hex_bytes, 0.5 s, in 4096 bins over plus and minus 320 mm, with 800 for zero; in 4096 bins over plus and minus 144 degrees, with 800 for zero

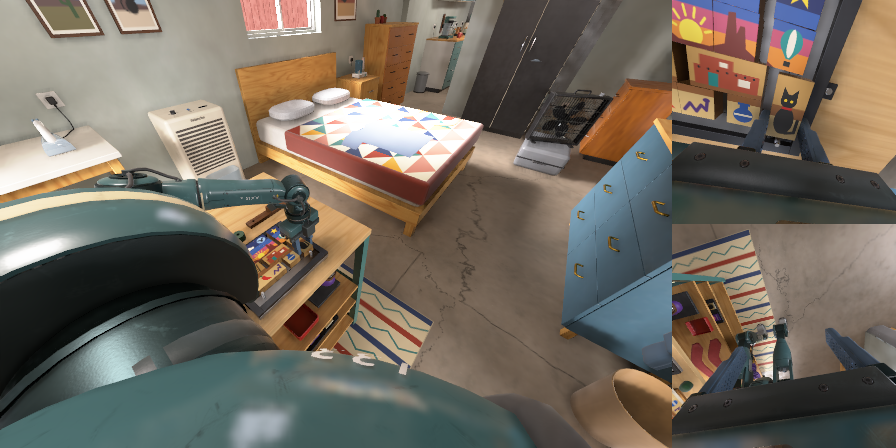R 375 253 33, 0 100 0, 77 0 -64, 110. L -101 533 456, 1 100 -1, 63 0 78, 39. Base. Head 39 44. Camera 572, 0 69 72, 100 0 0

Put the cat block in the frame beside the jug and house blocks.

8008008008008008000008277B381E800800800BB0800800800800800
